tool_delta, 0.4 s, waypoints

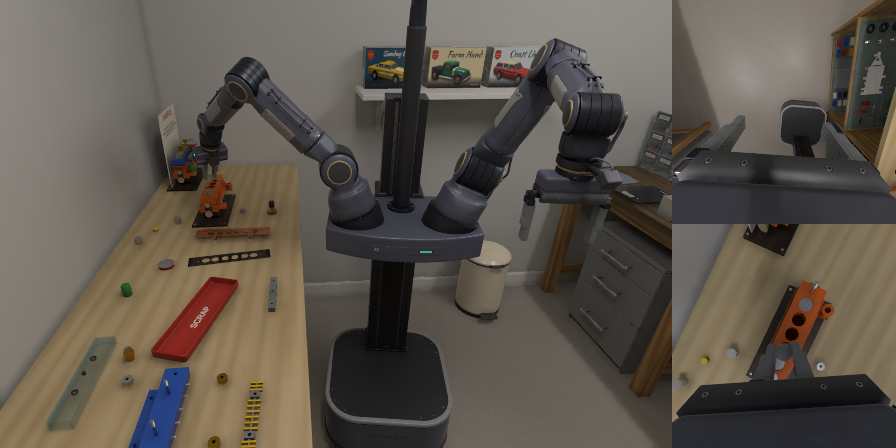R -453 544 1401, -23 93 30, 81 0 59, 22. L 417 376 672, 0 100 0, -100 0 7, 110. Base. Camera 697, 0 47 88, 100 -1 0

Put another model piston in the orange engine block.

R499499501500500500492 L500500500500500500500
